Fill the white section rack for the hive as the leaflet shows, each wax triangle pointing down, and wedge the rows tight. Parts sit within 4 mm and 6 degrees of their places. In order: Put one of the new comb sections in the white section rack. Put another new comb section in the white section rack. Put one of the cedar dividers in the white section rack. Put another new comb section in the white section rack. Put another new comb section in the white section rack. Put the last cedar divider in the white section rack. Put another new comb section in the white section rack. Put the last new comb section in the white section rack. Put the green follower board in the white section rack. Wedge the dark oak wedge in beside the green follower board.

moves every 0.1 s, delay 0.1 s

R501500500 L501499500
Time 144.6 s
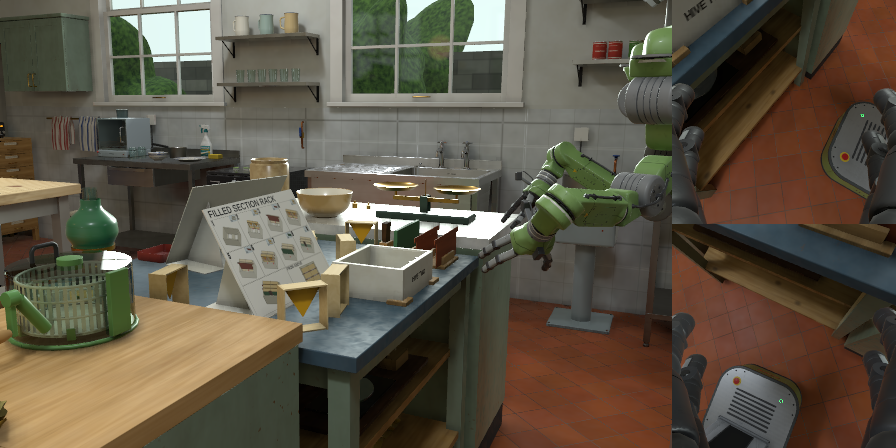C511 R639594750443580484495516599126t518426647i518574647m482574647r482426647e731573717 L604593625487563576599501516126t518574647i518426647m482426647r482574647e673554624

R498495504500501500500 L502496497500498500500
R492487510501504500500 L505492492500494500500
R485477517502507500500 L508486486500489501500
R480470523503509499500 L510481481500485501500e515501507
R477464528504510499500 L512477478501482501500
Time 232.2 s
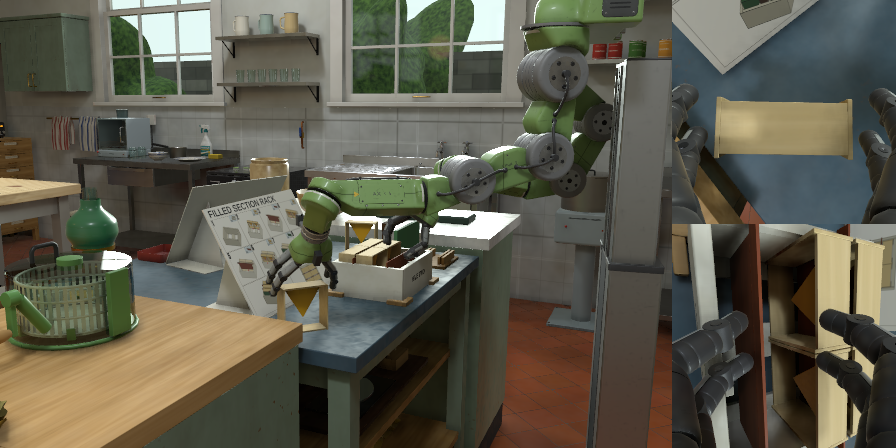C511 R541600690438578492425445537052t518466647i518534647m482534646r482466647e657554695 L479603612478584550592500540126t518571647i518429646m482429647r482571646e569541594

R489504506505500511500
R485504508502501505500
R483504509
R484504508
R487503507
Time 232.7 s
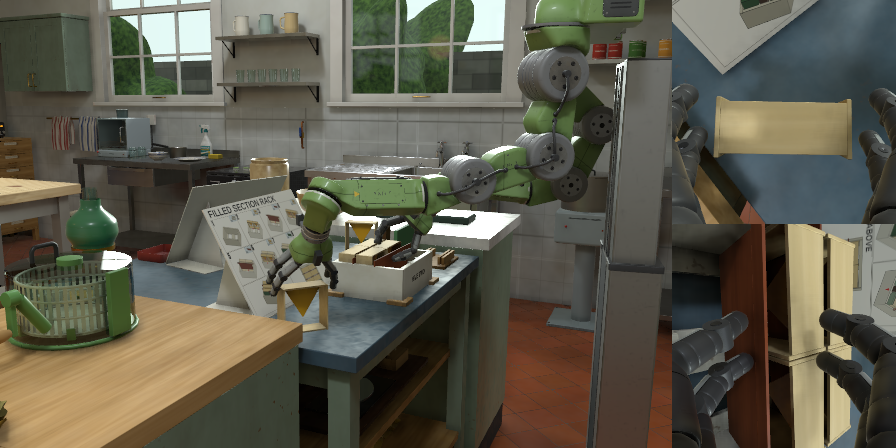C511 R533602693431572496432436535052t518466647i518534647m482534646r482466647e654556695 L479603612478584550592500540126t518571647i518429646m482429647r482571646e569541594

R491501506
hold
hold
R500500501r500503500
hold
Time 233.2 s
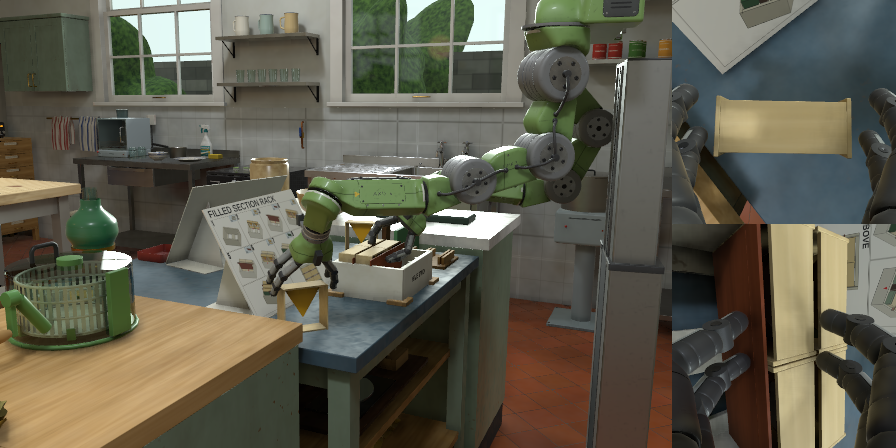C511 R531602695431572496432436535052t518466647i518534647m482534646r482464647e651557695 L480603612478584550592500540126t518571647i518429646m482429647r482571646e569541594

Rr500504500 Lm500504500r500495500
Lm500512503r500486503
Rr500505500 Lm500521504r500479504
Lm500521503r500479503
Rr500506500 Lm500521502r500479502
Lm500521502r500479502
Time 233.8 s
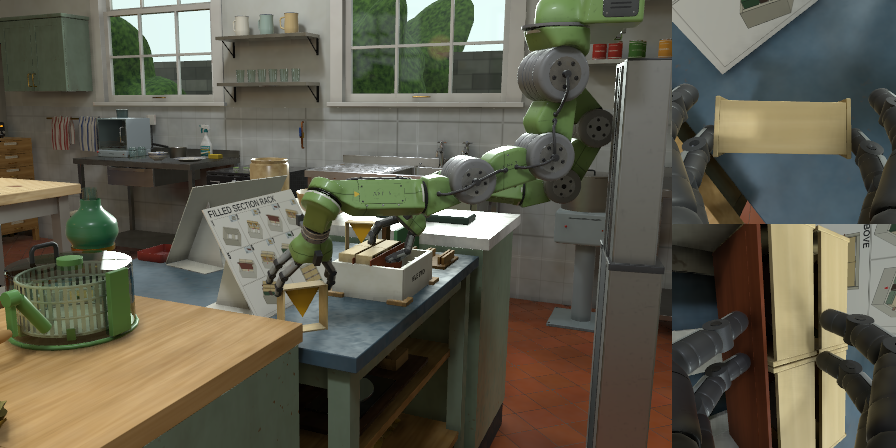C511 R531602695431572496431436535052t518466647i518534647m482534646r482465647e651557695 L480603612478584550592500540126t518571647i518429646m482440649r482559649e569541594

hold
Rr500506500 Lm500521502
Rr500507499
hold
hold
Rr500507499
hold
Rr500508499 L500499501
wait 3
R501488500t500495500i500505500m500505500r500503500 L501489501
R503476499r500502500 L501477501
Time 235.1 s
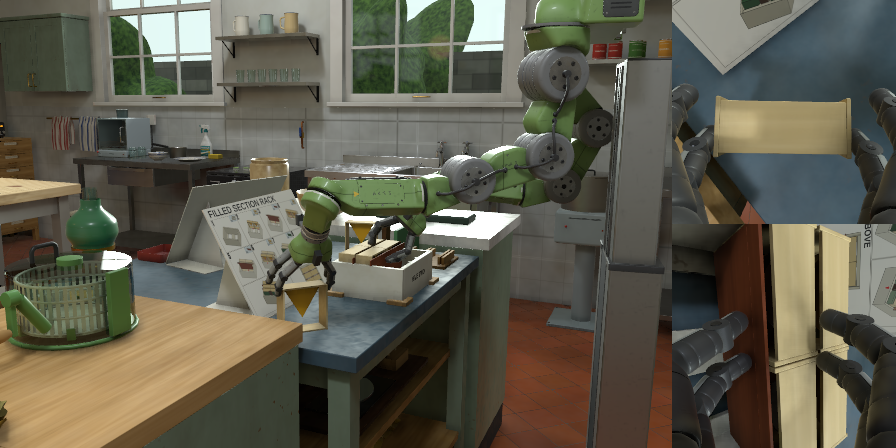C511 R531602695431572496431436535052t518466647i518534647m482534646r482465646e651557695 L479603612478584550592500540126t518571647i518429646m482440649r482559649e569541594

R506462500r500501500 L501463501
R507455504499501500500r500501500 L503456503500499500500
R502457518496506500500t500499500r500497500 L510455514500496500500
R495467534494511499500r500496500 L519462526500493500500
R489481547492514498500r500496500 L525474537500491500500
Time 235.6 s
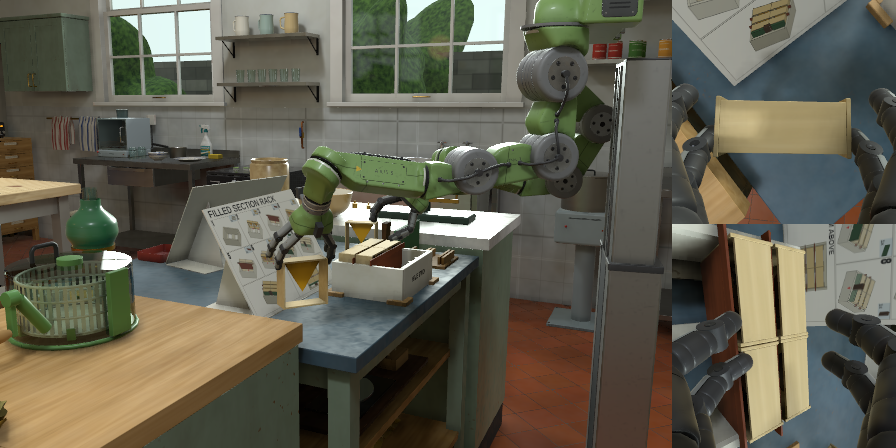C511 R532584699430572497434437541061t518461647i518539647m482539646r482465647e650552694 L481584616476584549590500544126t518571647i518429646m482440649r482559649e575536596

R485491553491515498500 L528483544500489500500
R485497555490516498500 L530489548500488499500e536508515
R487498555490517498500r500499500e482499505 L531489548500488499500e533513513
R490498555491517498500e486496506 L531489546501489500500e530513510
R491497555491517498500 L532489545501489500500
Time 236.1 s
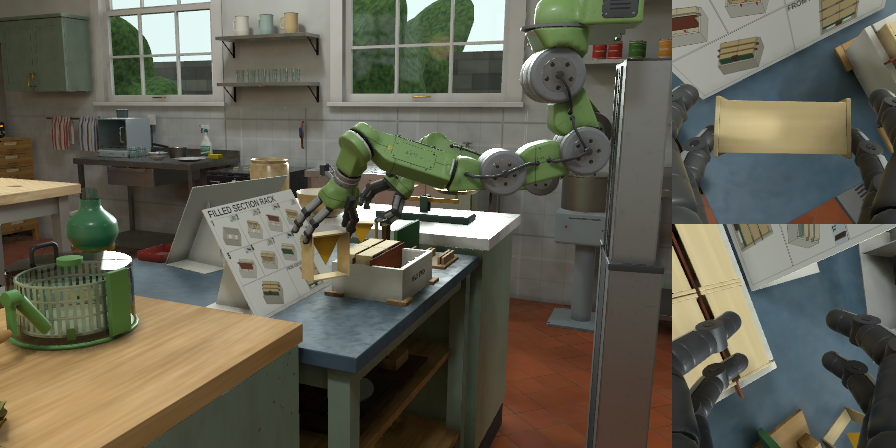C511 R525580723433574502445448565062t518461647i518539647m482539646r482462647e638551696 L494576636468584543580501559126t518571647i518429646m482440649r482559649e590539603

R493497555490517497500 L533490545501488500500
R494498555490517497500 L533490544501488499500
R495499554491517498500 L533490544501489499500
R496499554491517498500 L535489543500489500500
R497498553491518498500 L538490540500488500500
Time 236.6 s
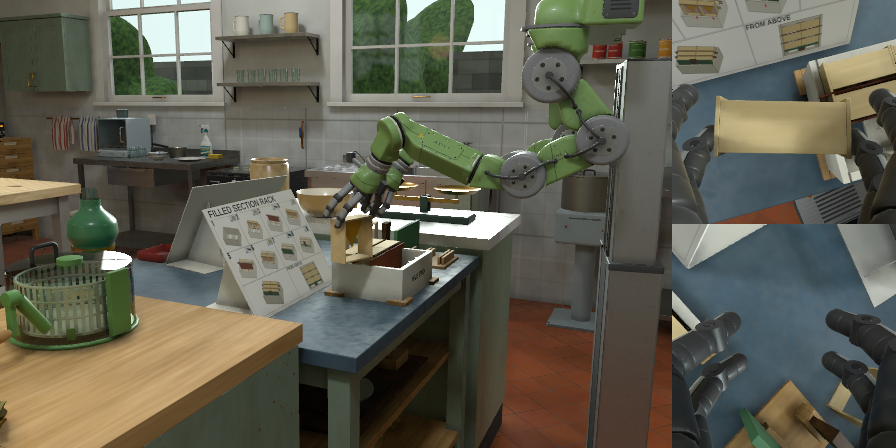C511 R521580755438578508468465588062t518461647i518539647m482539646r482461647e622545709 L512571661458584535565500576126t518571647i518429646m482440649r482559649e604540605

R497497553491518498500 L540489537501488500500
R498498553491517498500 L542490535501489500500
R498498553491517498500 L542493531501490499500
R497498553491517498500 L535507524500492499500
R497498552491517498500 L524522516500494499500
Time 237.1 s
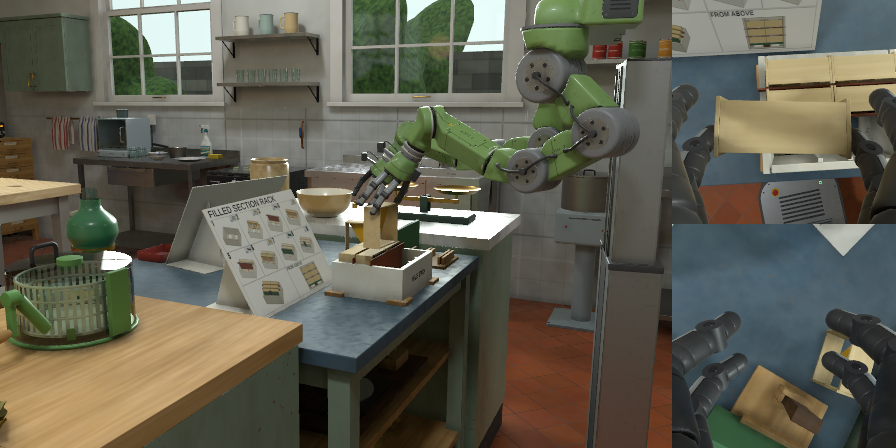C511 R519579783444582512495483598062t518461647i518539647m482539646r482461647e609537726 L532566679452584526548500588126t518571647i518429646m482440649r482559649e609538606

R497500552491517498500 L512529508
R497504551491517498500 L504524501501499500500
R498515543492515498500 L501514498
R499526532495511498500
R500530517498507499500
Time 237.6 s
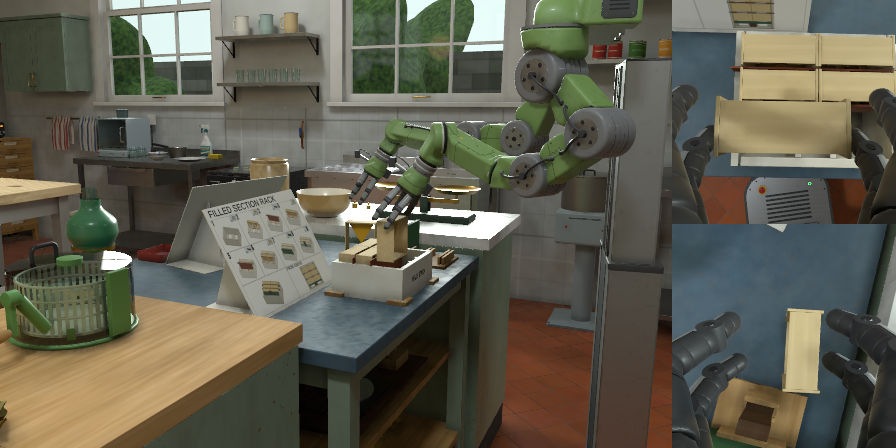C511 R518584809451586512522499598062t518461647i518539647m482539646r482461647e599525744 L536577683451584524544500590126t518571647i518429646m482440649r482559649e610541605

R500525506
R501515499
hold
R500500497
R500500498500500500500
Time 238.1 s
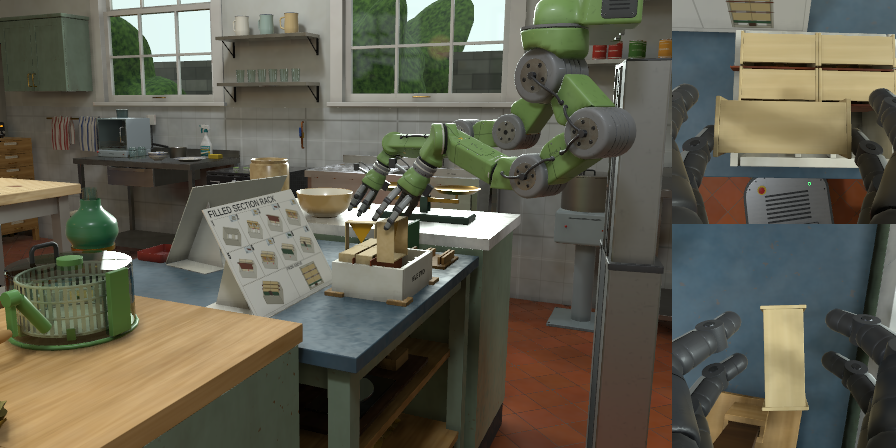C511 R518592812452587513526500597062t518461647i518539647m482539646r482461647e598526746 L536577682451584524544500590126t518571647i518429646m482440649r482559649e610541605

hold
hold
hold
R501498498
L501499497
hold
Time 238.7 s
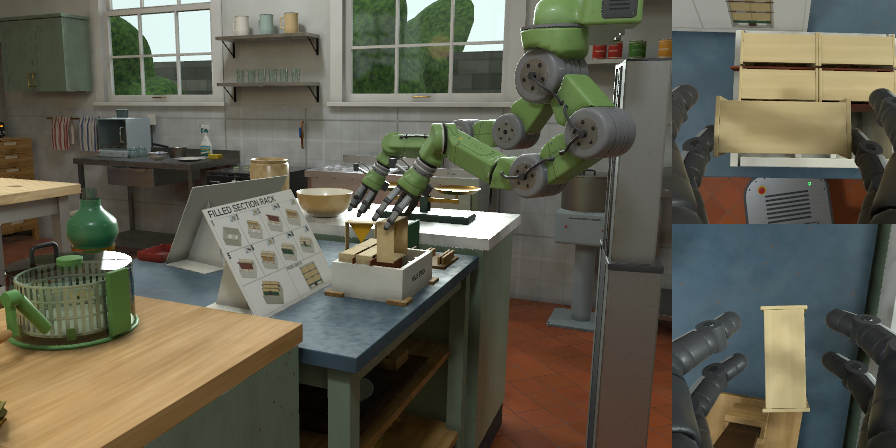C511 R518593812452587513526500597062t518461647i518539647m482539646r482461647e598526746 L536577683451584524544500590126t518571647i518429646m482440649r482559649e610541604

hold
L501500498
hold
hold
R501507499e499498501 L501507499e499506501
R502515498e498497502 L500516499e499512501
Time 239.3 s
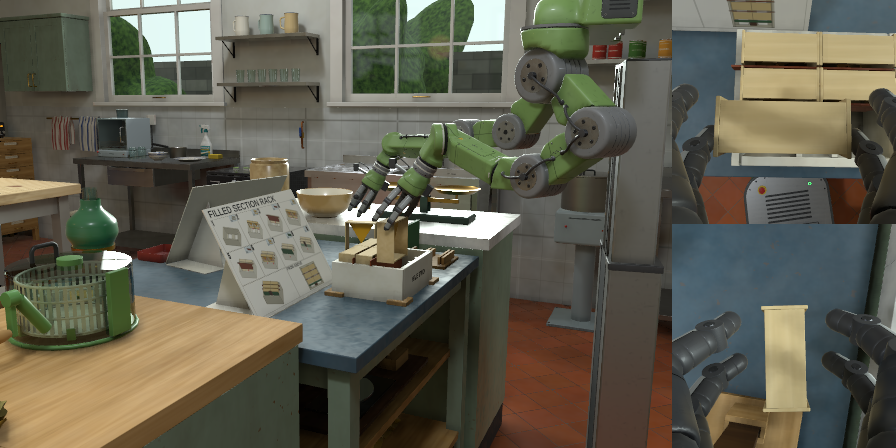C511 R518594812452587513526500597062t518461647i518539647m482539646r482461647e598526746 L536578682451584524544500590126t518571647i518429646m482440649r482559649e610541604

R502519498 L499523499
R501516499 L499525498500500501500
R501509499 L499526497
L498526497
R501499498 L497525497501500501500
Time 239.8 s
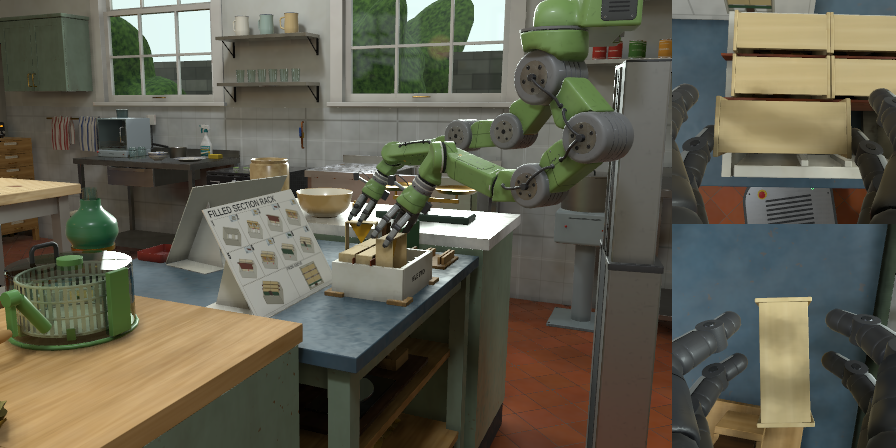C511 R518601812452587513526500597062t518461647i518539647m482539646r482461647e597526747 L535590682451583524544500590126t518571647i518429646m482440649r482559649e611546604

R501499498 L498525497
L499521498
L500515498
L501508498
hold
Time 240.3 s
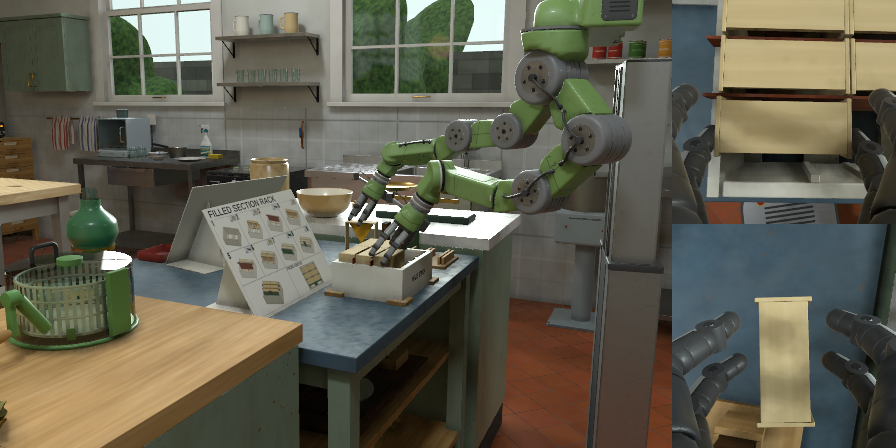C511 R518601812452587513526500597062t518461647i518539647m482539646r482461647e597526747 L534601682450583525544500590126t518571647i518429646m482441649r482559649e611549603

hold
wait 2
R500498497
hold
R501498497
hold
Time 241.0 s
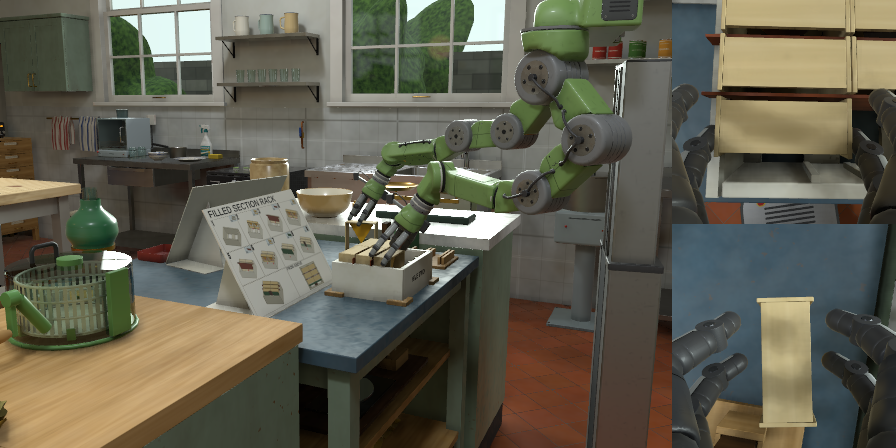C511 R518601812452587513526500597062t518461647i518539647m482539646r482461647e597526747 L534601682450583525544500590126t518571647i518429646m482441649r482559649e611549603

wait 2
Lm500499501r500501501
Lm500503503r500497503
Lm500507504r500493504
hold
Lm500503502r500495503
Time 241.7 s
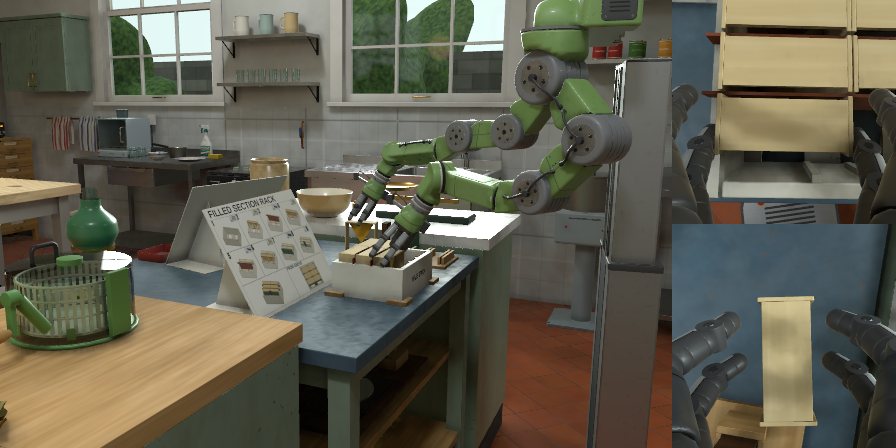C511 R518601812452587513526500597062t518461647i518539647m482539646r482461647e597526747 L534601681450583525544500590126t518571647i518429646m482440652r482561651e611549603

Lm500497500r500500501
L500500499m500491498r500505499
Lm500489496r500511496
Lm500487495r500518493
Lm500494497r500512495
Lr500503498
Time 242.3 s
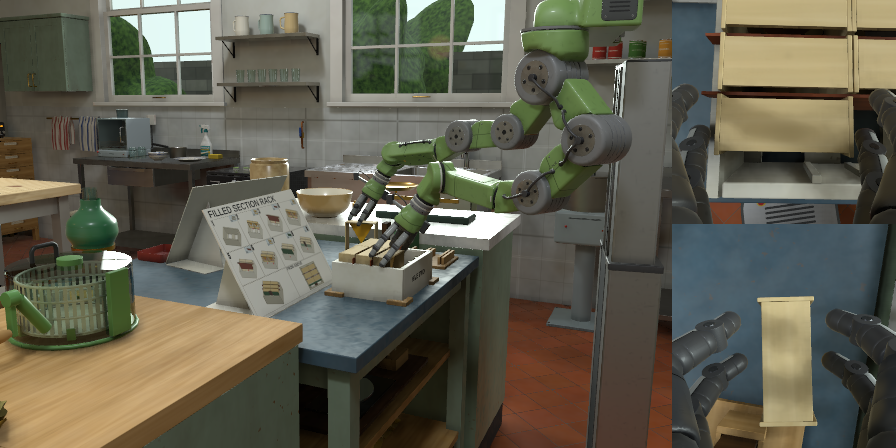C511 R518601812452587513526500597062t518461647i518539647m482539646r482461647e597526747 L534601681450583525544500590126t518571647i518429646m482426648r482576647e611549603

Lr500497500
Rt500503500i500497500m500497500r500503500 Lr500497501
Rt500509500i500492500m500492500r500508500
Rt500512500i500488500m500488500r500512500 Lr500499500
Rt500512500i500488500m500488500r500512500
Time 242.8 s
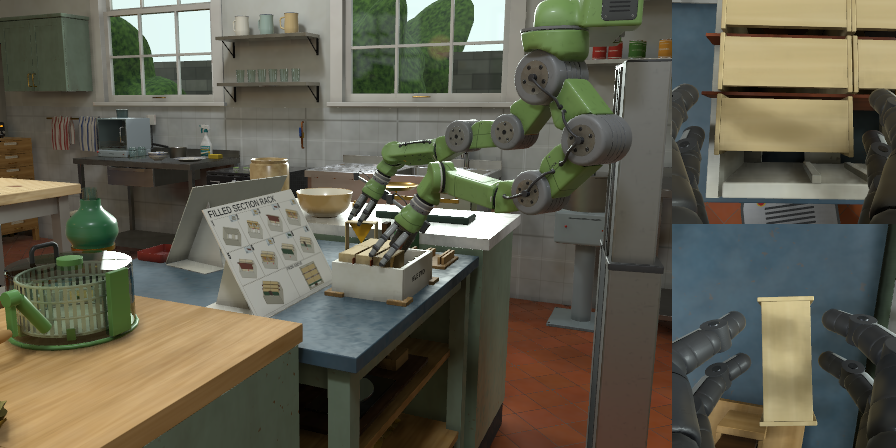C511 R518601812452587513526500597047t518469647i518532647m482532647r482468647e597526747 L534601681450583525544500590126t518571647i518429646m482426647r482574647e611549603

Rt500505499i500494499m500494499r500506499 Lm500500499
Rt500516495i500478493m500478493r500522493
Rt500526489i500464483m500463483r500537483
Rt500529486i500461478m500456476r500544476
Rt500488505i500515507m500497501r500503501
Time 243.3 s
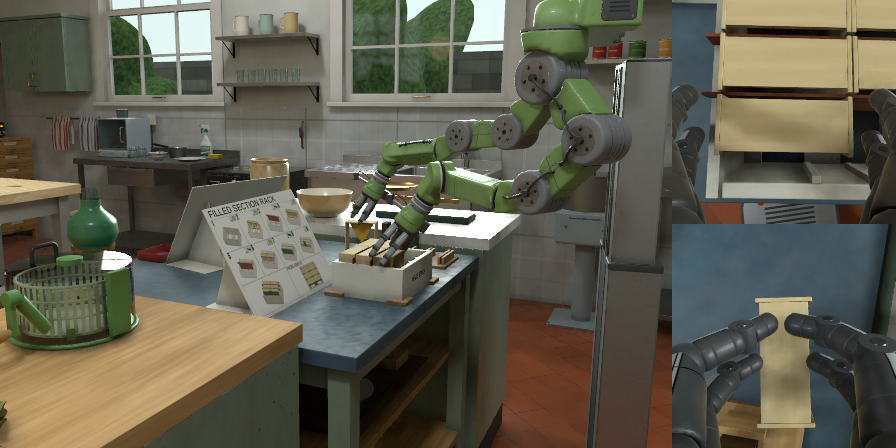C511 R518601812452587513526500597000t518493640i518503637m482525645r482475646e597527747 L534601681450583525544500590126t518571647i518429646m482426646r482574647e611549603

hold
Ri500520508m500496501
Ri500509502r500505500
Rt500499500m500493499r500506499
R500497498m500493499r500507499e499495501 L501498499e499493501
